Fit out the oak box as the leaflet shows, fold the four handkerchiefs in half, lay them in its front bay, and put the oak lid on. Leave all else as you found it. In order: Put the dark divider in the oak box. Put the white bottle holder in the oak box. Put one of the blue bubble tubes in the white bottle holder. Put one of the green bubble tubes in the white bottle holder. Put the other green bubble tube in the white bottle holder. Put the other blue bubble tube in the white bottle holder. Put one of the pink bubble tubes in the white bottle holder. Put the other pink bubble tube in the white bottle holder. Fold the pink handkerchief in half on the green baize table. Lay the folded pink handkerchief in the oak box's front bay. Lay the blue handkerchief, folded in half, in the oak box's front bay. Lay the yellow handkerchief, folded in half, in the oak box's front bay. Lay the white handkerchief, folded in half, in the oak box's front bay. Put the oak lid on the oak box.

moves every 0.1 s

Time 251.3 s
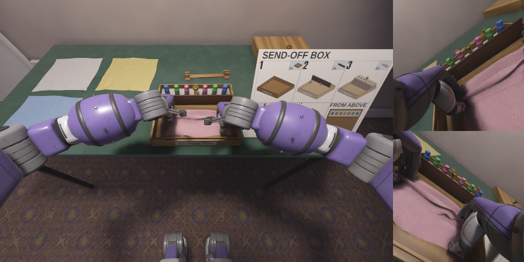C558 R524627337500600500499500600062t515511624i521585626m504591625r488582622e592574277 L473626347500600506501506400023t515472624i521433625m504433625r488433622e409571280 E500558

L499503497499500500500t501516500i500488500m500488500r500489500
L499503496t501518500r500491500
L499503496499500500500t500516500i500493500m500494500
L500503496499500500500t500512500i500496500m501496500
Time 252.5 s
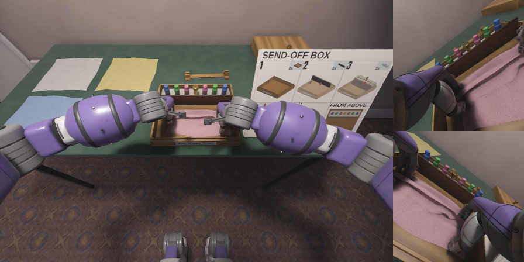C558 R524627337500600500499500600062t515511624i521585626m504590625r488582622e592574277 L473627344500600503501503400026t516470622i521431624m505426624r488429622e408570280 E500558

Lt500503501r500505500
Lt499504501r500504500
Lt499504501m499501500r500503500
hold
Lt500504501
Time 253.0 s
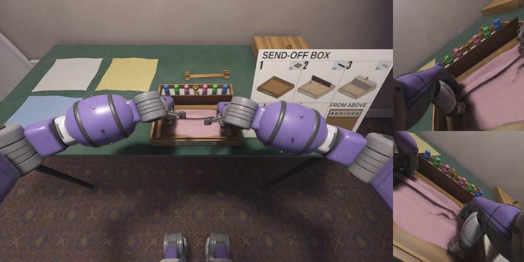C558 R524627337500600500499500600062t515511624i521585626m504590625r488582622e592574277 L473627344500600503501503400027t516472623i521432625m504429625r488434622e408570280 E500558

Li500500501r500501500
Lt500504501i500499501
L500501498t499509502i500494501m500495501r500494501
L500501497t499519502i500484501m500486501r500483501
L500502496t500524501i500478500m500482501r500478500
L499503496t500523500m500484500
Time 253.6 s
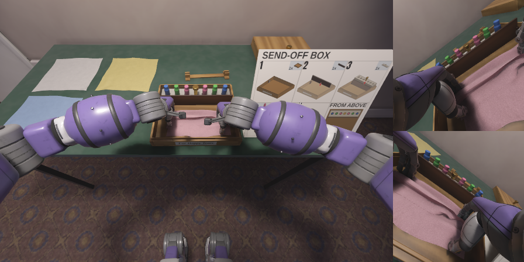C558 R524627337500600500499500600062t515511624i521585626m504590625r488582622e592574277 L474627343500600503501503400052t515485625i521417626m504417626r488419623e408570280 E500558

L499503495t501519499i500489499m500489499r500488499
L499503496499500501500t501514498i500493499m500493499
L500503496t501510498i500494499
L500502496t500507499m500498500
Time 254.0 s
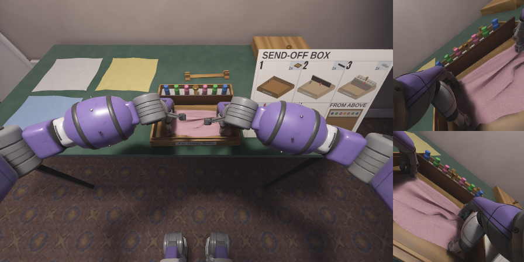C558 R524627337500600500499500600062t515511624i521585626m504590625r488582622e592574277 L473627342500600502501502400082t516503623i521407625m504406625r487408622e407570279 E500558

L500501496m500501501
L500501496t500496501i499502500m500501500r500501500
L500501496t500489502i500506501m500502500r500505500
L500501497t500484502i500509501m500504500
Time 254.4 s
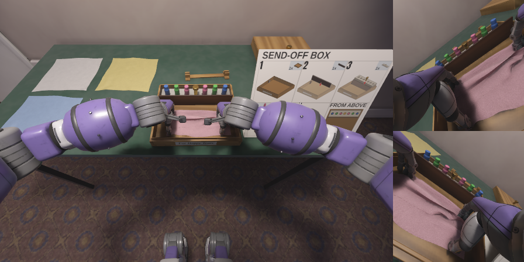C558 R524627337500600500499500600062t515511624i521585626m504590625r488582622e592574277 L473627340500600503501503400083t515504624i521406625m504406625r488408622e407570278 E500558

L500501498t500483501i500509501m500504500
Lt500488500r500502500
Lt501494500m500503500r500503500
Li500502500m500503500r500505500
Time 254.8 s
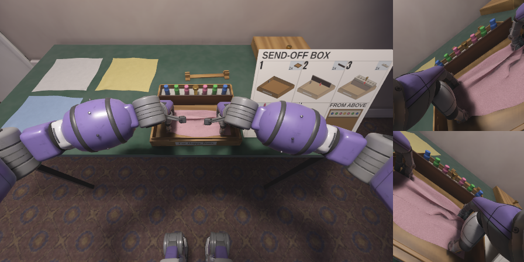C558 R524627337500600500499500600062t515511624i521585626m504590625r488582622e592574277 L473627339500600502501502400063t515491625i521415626m504410625r488413622e407570278 E500558

Lm500504500r500505500
R500500500 Lt500499500r500504500
R500498500 Lr500503500
R500496501 Lt500500499
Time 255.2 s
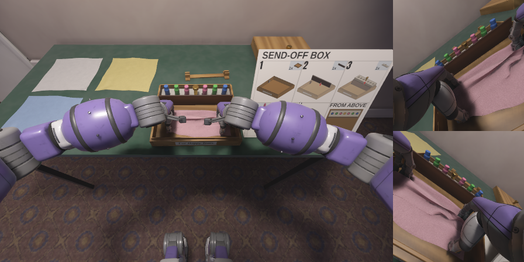C558 R524627337500600500499500600061t515511624i521584626m504590625r488582622e592574277 L473627339500600502501502400061t515491625i521417626m504414625r488419622e407570278 E500558

R500495501t500494500i500505499m500499500r500507500
R500495501t500493500r500508500 Lr500501500
Ri500505500 Lt500499500m500501500r500502500
Li500501499
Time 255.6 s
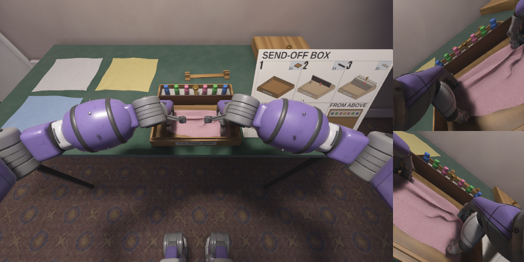C558 R524625337500600500499500600069t515505624i521589625m504589625r488589622e592573278 L473627339500600502501502400061t515492624i521417626m504414625r488420622e407570278 E500558

R500500500
Li500501500m500501500
Rt500502500m500499500r500499500 Lr500501500
R500500501t500507500i500494500m500493500r500493500 Lm500501500
R500500502t500512500i500489500m500488500r500488500 Li500501500
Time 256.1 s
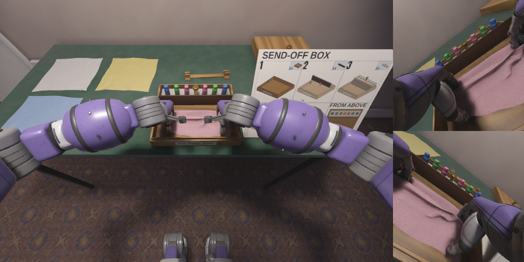C558 R524625337500600500499500600067t515506624i521589626m504587625r488588622e592573278 L473627339500600502501502400060t515492624i521418625m504415625r488422622e407570278 E500558

R500500503501499500500t500512500i500489500m500488500r500488500
R500500504t500511500i500489500m500488500r500488500 Lt500498500m500501500
R501500504501499500500t500510500i500488500m500488500r500488500
R500500504t500509500i500487500m500488500r500488500
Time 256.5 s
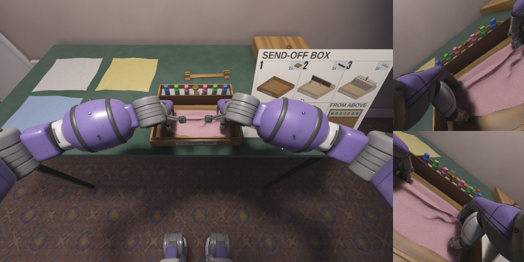C558 R524625339500600501497499600037t515520624i521574626m504572625r488572622e592573278 L473627339500600502501502400059t515491624i521418625m504416625r488422622e407570278 E500558

R501500503501499500500t500510500i500488500m500495500r500495500
R500500503t500505500i500494500m500495500r500495500 Lr500501500
R500500503501499500500t500504500i500497500
R500500503t500501499i500498499m500499500r500495500 Lm500501500
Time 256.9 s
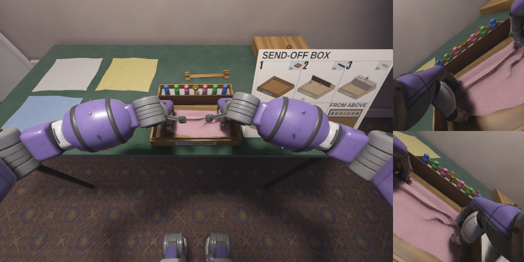C558 R524625340500600502496498600020t515528625i521563626m504564625r488564622e592573278 L473627339500600502501502400059t515491624i521418625m504416625r488423622e407570278 E500558

R500500504501499500500t500507498i500494498m500499499r500493500
R500500504t500502500i500499500m500499500r500500499
R500500503t500504500i500498500r500496500 Li500501500
R501500503501499500500t501508498i500496499m500497499r500498500
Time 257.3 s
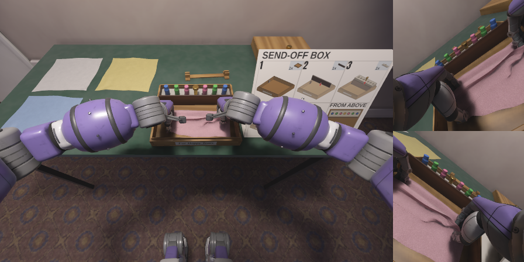C558 R524625341500600503495497600014t515532624i521560625m504563625r488560621e592572278 L473627339500600502501502400059t515491624i521418625m504417625r488423622e407570278 E500558

R501500503t500499500i500502500m500500501r500502500
R501500503m500501501
R500500504501499500500m500501501r500504500
R500500504
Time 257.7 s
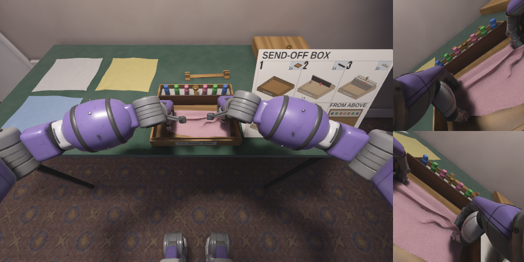C558 R524625343500600504494496600015t515532624i521562625m504562626r488562621e592572278 L473627339500600502501502400058t515491624i521419625m504417625r488423622e407570278 E500558

R500500503t500499501
R500500503501499500500
R500500503
R501501503
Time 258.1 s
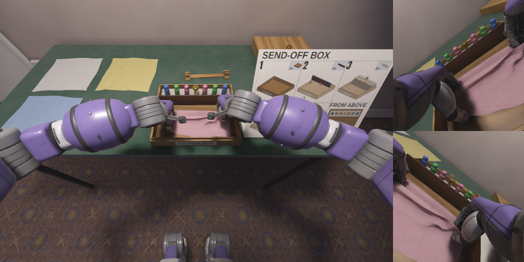C558 R524624344500600506493494600016t515531625i521562625m504562626r488562622e592572278 L473627339500600502501502400058t515491624i521419625m504417625r488423622e407570278 E500558

R500500503
hold
hold
R500503500
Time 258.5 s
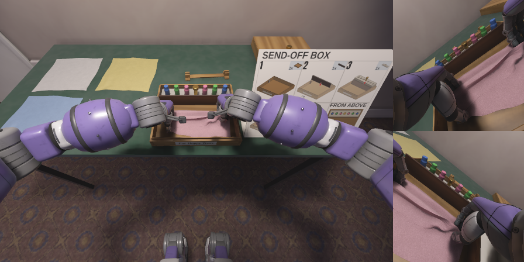C558 R524624345500600506493494600016t515531625i521562625m504562626r488562622e591572279 L473627339500600502501502400058t515491624i521419625m504417625r488423622e407570278 E500558

R500506500
R500507499e501500500
R500506500
R500504501
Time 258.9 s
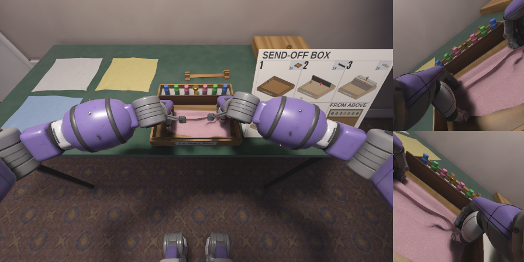C558 R524626345500600506493494600016t515531625i521562625m504562626r488562622e591572279 L473627339500600502501502400058t515491624i521419625m504417625r488423622e407570278 E500558

hold
R501503500500499500500
hold
R501503500500500500500
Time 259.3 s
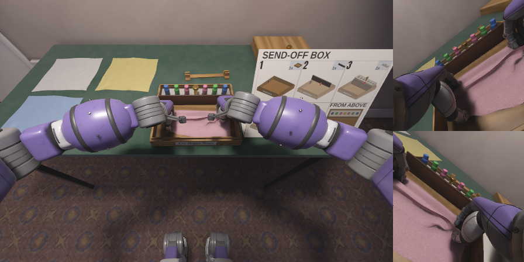C558 R524626345500600506492494599016t515531625i521562625m504562626r488562622e592572279 L473627339500600502501502400058t515491624i521419625m504417625r488423622e407570278 E500558

Rt500498499i500502500m500503499r500503500
R500503497t500491499i500508500m500508499r500509500
R501503494499499500500t500483499i500513500m500513500r500513500
R501502494t500475499i500517500m500516500r500512500
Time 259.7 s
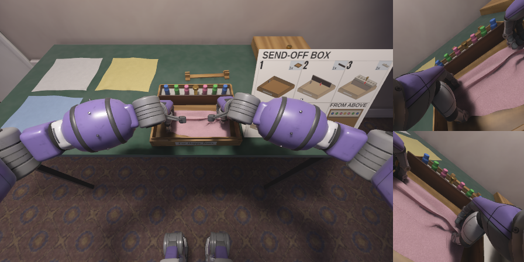C558 R524627344500600505492495600028t515526623i521570625m504570625r488571622e592572278 L473627339500600502501502400058t515491624i521419625m504417625r488423622e407570278 E500558

R501502495499499500500t501470499i500518501m500517501r500513500
R500502496499499500500t501468497i500519500m500518500r500516500
R501502496499499500500t501473497m500515500r500516500
R501502497t500483497
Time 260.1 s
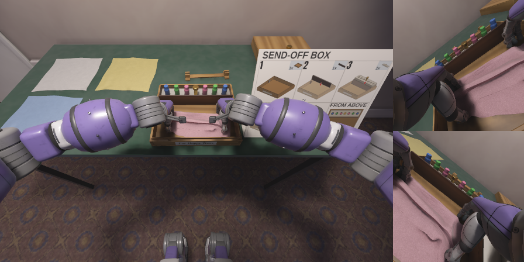C558 R525627342499600504491496599086t516490621i521592626m504591625r487589622e593572278 L473627339500600502501502400058t515491624i521419625m504417625r488423622e407570278 E500558

R501500497500499500500m500503500
R500500497t499508503
R500500497499499500500t499513504
R501500498t499514504
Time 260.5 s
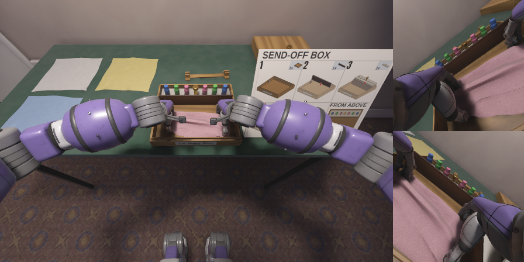C558 R525627341499600504489496599092t515487622i521594625m504594625r487594622e594572277 L473627339500600502501502400058t515491624i521419625m504417625r488423622e407570278 E500558

R501500498t500512502
R501501497t500507501i500498500r500499500
R501501497t500508501i500496500m500498500r500494500
R501502497t500509501i500494501m500496500r500493500
